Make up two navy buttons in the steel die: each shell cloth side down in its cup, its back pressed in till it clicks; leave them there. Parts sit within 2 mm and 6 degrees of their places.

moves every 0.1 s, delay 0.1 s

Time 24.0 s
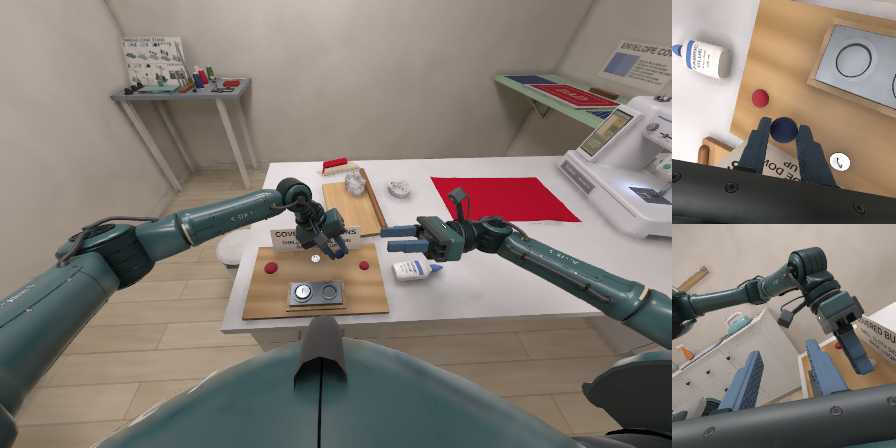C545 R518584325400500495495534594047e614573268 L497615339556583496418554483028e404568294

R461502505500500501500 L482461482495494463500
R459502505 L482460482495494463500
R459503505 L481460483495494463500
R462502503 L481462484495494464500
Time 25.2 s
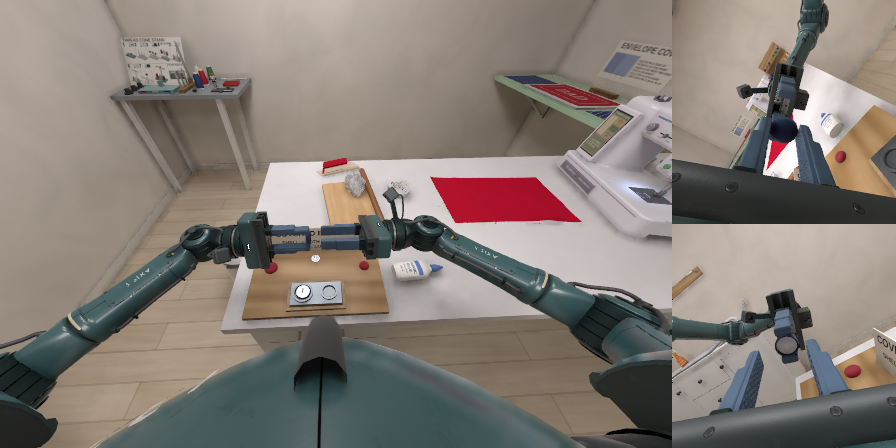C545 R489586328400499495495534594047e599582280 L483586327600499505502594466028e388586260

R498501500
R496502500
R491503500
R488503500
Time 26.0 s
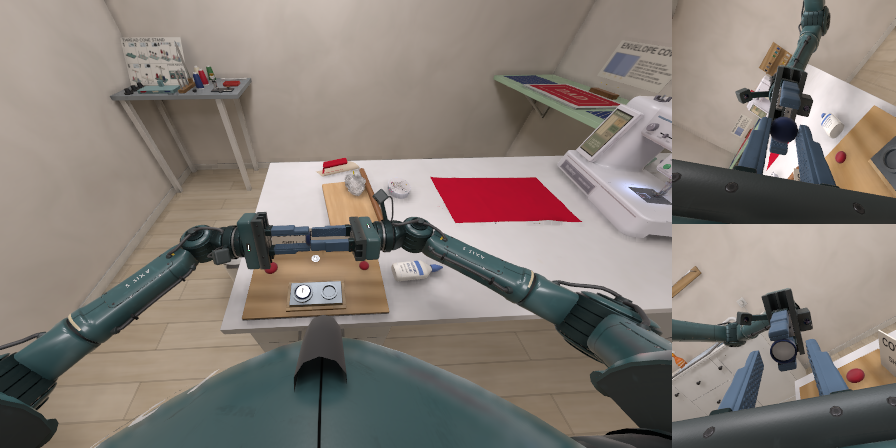C545 R483587328400499495495534594047e595584283 L483586327600499505502594466028e388586260

hold
R500500500500500500500
hold
hold
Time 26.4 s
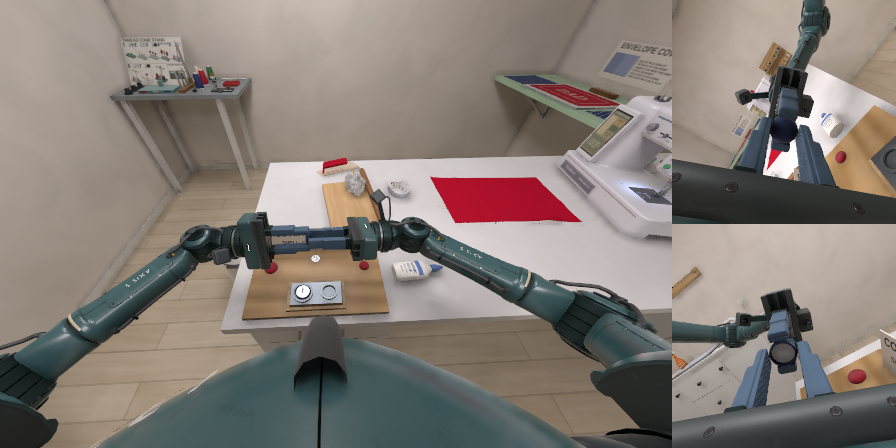C545 R483587328400499494495535594029e595584283 L483586327600499505502594466028e388586260

hold
R500500500500500500496 L501500500500500500510
hold
hold
hold
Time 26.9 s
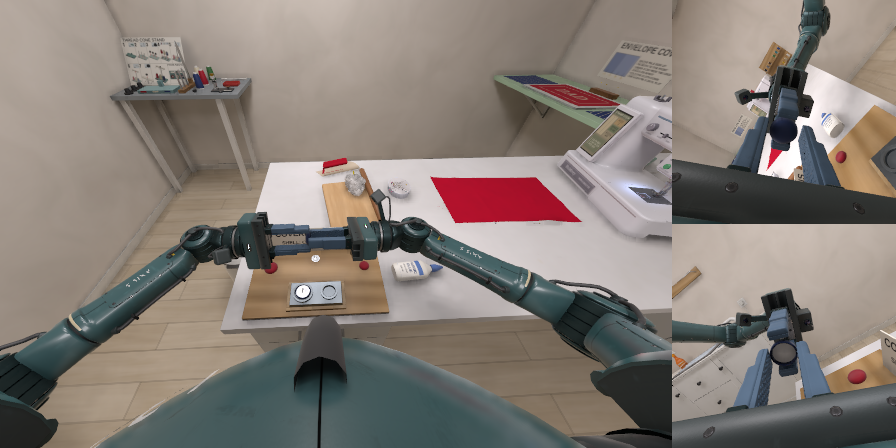C545 R483587328400499494495535594028e595584283 L483586327600499505502594466038e388586261

L499500500
L496500500
R500500500500500499500 L490500499
R500502500500501496500 L477500498
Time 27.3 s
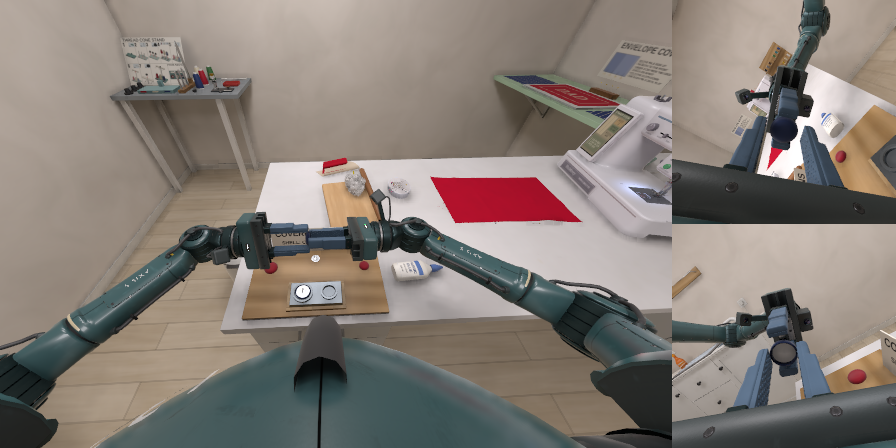C545 R483587328400500494495535594028e595583283 L481586327600499505502594466038e387586260

R500505499499501492500 L465500496
R500514497497503482500e515467516 L457499494
R502522496496505473500 L457498492
R504525496496506469500 L467498493
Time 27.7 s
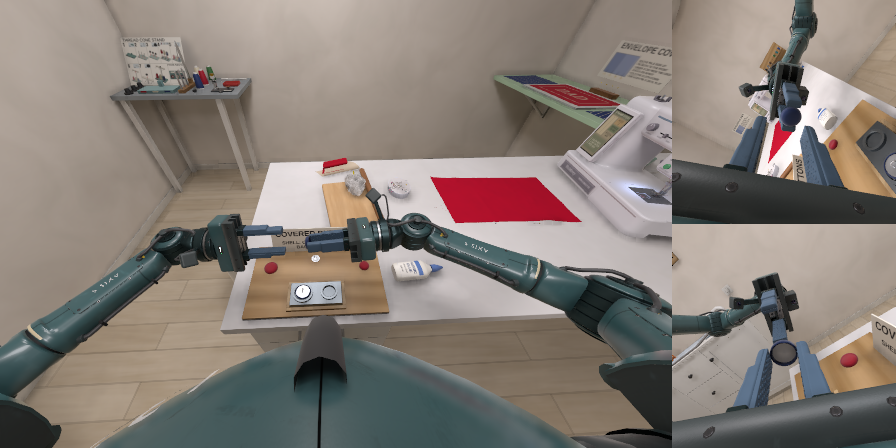C545 R483592327403523498507537592028e600571289 L465586324600499506502594466038e380581253

R505526495496505469500 L481499495
R506527495495505469500 L491500498
R508529494495506468500
R509529494495506466500
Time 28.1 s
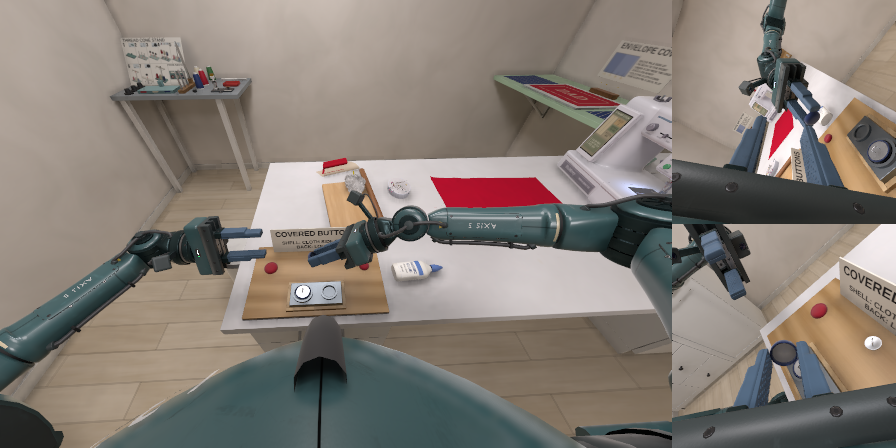C545 R485603325421561502529535589028e596544303 L459585323600499506503594466038e378580250

R511529495496507465500e459456525
R511528495496507464500e452470522
R511526495496507465500e447478519
R511523494496507465500
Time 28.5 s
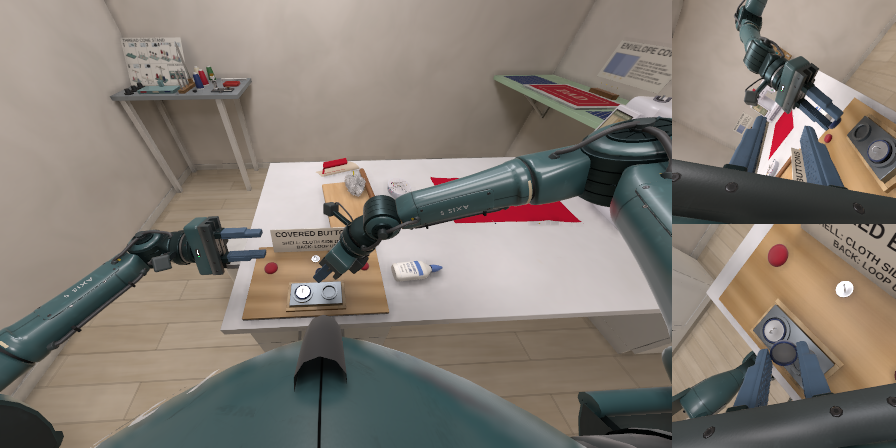C545 R489614323460592503551519584028e577529312 L459586323600499505502594466038e378580250

R511521494495507466500 L500500500
R508514495496505473500
R505508497498503483500
R503504498499502491500
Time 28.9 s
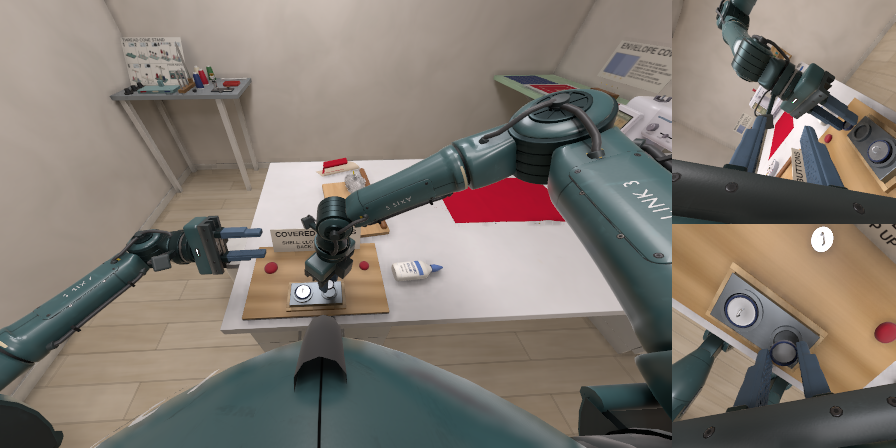C545 R492620320497600500562501579028e558526316 L460585323600499505503594466038e378580250

hold
hold
hold
R500501500
R499503501
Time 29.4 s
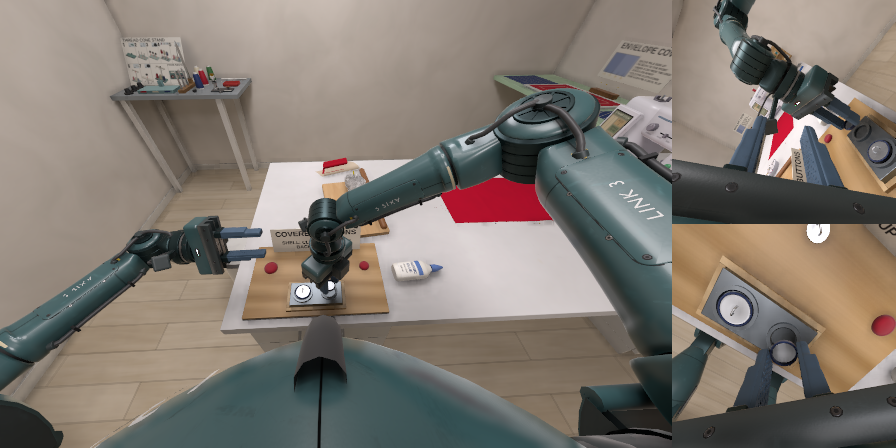C545 R492620320500600500563500578028e557527316 L460585323600499505503594466038e378580250

R499507501
R499512501
R499514500
R499514500
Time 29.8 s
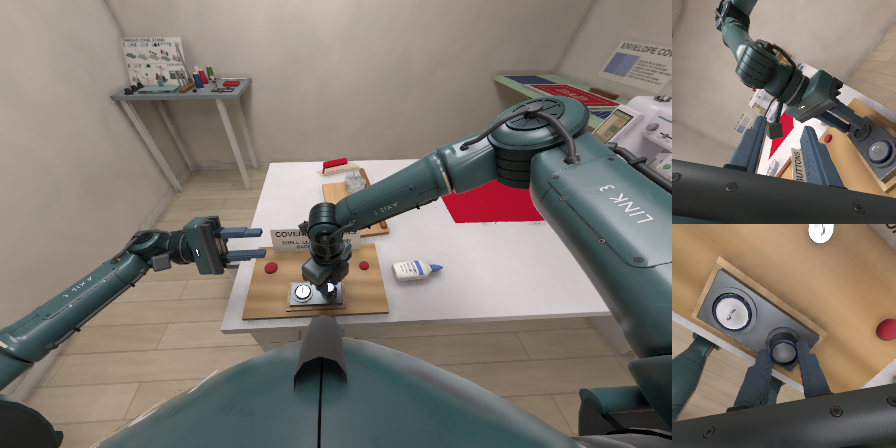C545 R492625321500600499562500578028e556530316 L460585323600499505503594466038e378580250

R500510500
R500506500
hold
hold
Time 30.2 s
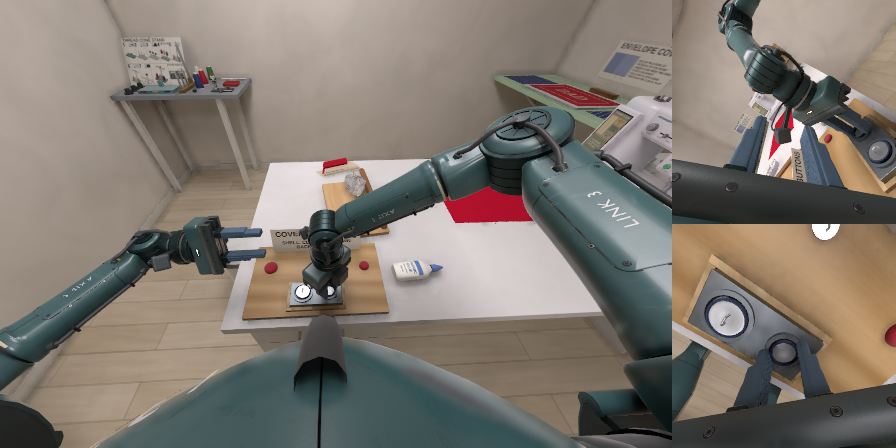C545 R492627321500600500562500578028e555531316 L460585323600499505502594466038e378580250

R500501500500500500510
R500501500500500500508
hold
hold
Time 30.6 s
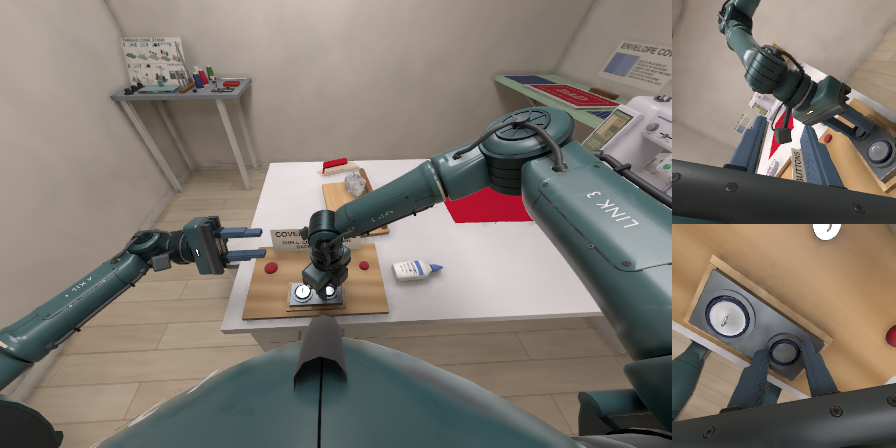C545 R492627321500600500562500578036e555531316 L460585323600499505503594466038e378580250

R501498501
R501493500
R499487503
R496481508
R491483522500499500477
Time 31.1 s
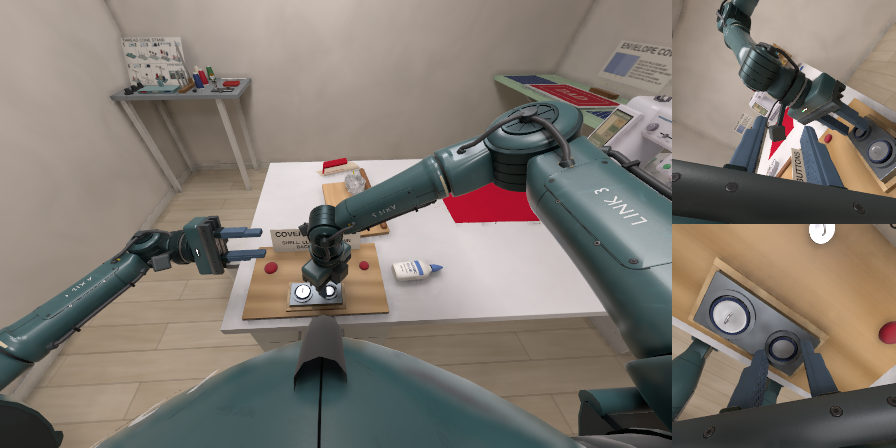C545 R491623322500600500563500578036e556529316 L460585323600499505503594466038e378580250

R484489540
R479499551
R478504555
R482507546
